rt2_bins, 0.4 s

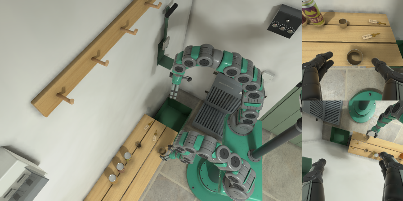R 559 -214 701, 0 0 -100, 0 100 0, 126, tips 0 -75 146, 12 74 147, -12 74 147. L 525 26 108, 60 -22 -77, -35 -94 0, 93, tips 0 55 146, 12 -55 147, -12 -55 147. Camera 553 539 1864, 10 -47 -88, -97 -23 2

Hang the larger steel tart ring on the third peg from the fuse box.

0 128 128 128 128 128 128 0 128 128 128 128 128 128 128 128 128 121 123 111 126 120 126 64 128 133 127 128 125 127 128 125 127
